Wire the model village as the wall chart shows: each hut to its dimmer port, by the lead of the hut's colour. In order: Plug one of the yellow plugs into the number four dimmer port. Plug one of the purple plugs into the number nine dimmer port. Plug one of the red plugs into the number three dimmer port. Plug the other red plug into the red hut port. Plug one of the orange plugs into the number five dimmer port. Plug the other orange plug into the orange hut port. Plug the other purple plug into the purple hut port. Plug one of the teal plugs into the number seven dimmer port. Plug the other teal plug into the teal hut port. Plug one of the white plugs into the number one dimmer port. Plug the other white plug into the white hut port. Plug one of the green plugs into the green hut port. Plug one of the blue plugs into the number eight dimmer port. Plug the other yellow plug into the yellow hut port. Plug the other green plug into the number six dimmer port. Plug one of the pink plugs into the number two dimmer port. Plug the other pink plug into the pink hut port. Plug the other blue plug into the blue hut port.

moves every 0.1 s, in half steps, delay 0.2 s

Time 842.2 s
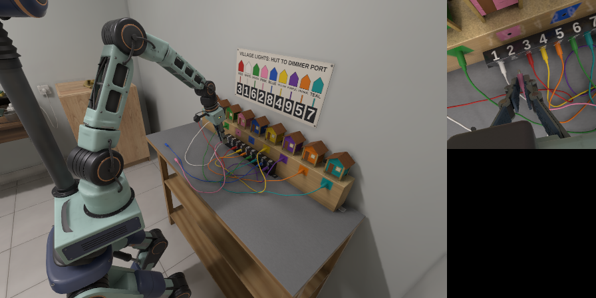C531 R503627480528594519558500418011e433511413

R510524504
hold
R500500498
hold
hold
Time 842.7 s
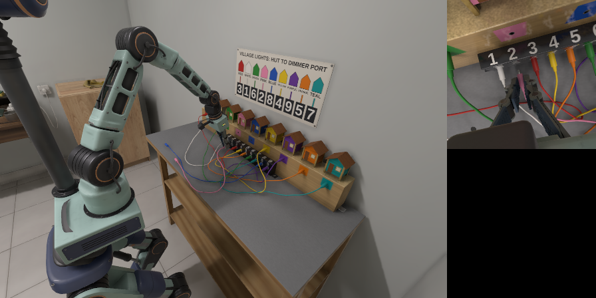C531 R506635482527594521561500421011e439516417

hold
R504498504
R508498508
R512500511
R514500509
R514500511
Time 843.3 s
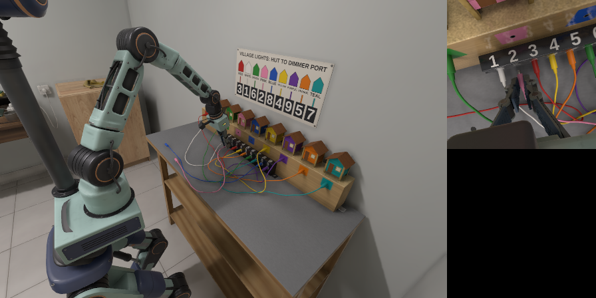C531 R507634483527594521561500421011e440516418

R515500513
R519498515
R523496517502500498500
R521494515
hold
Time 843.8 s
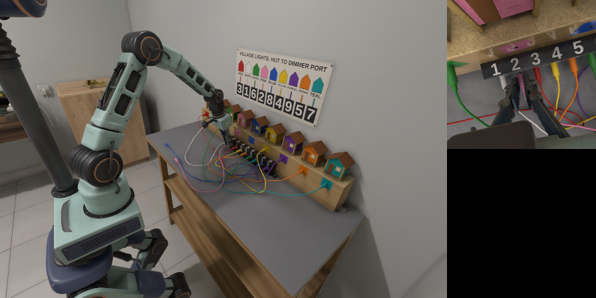C531 R510634485525595520562500421011e443519420

R506498504
R500500498
R498500498
hold
hold
